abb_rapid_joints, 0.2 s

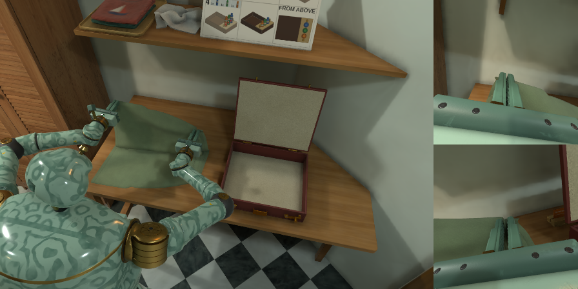R joints 72 36 -84 90 -12 -71 -57, 719 -201 162, 100 -7 2, -7 -100 -1, 9. L joints 90 40 -91 98 2 -65 -63, 724 175 263, 100 -7 1, -7 -100 -1, 3. Torso joints 254. Base. Camera -223 -492 1184, 65 13 -75, 21 -98 1
T_ROB_R: MoveAbsJ [72.5,35.8,-84.0,89.8,-11.7,-70.6,-56.7], vmax, fine, tool0;
T_ROB_R: g_MoveTo 8.9;
T_ROB_L: MoveAbsJ [90.3,39.7,-91.5,97.8,2.0,-64.9,-63.4], vmax, fine, tool0;
T_ROB_L: g_MoveTo 2.5;
Set_torso [254.4];
Set_base [0.0,0.0,0.0];

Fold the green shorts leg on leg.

T_ROB_R: MoveAbsJ [73.2,34.3,-84.1,85.9,-13.6,-68.2,-55.6], vmax, fine, tool0;
T_ROB_R: g_MoveTo 5.3;
T_ROB_L: MoveAbsJ [91.0,36.8,-91.5,91.3,-0.3,-60.6,-63.3], vmax, fine, tool0;
T_ROB_L: g_MoveTo 0.0;
Set_base [-0.1,0.0,0.0];
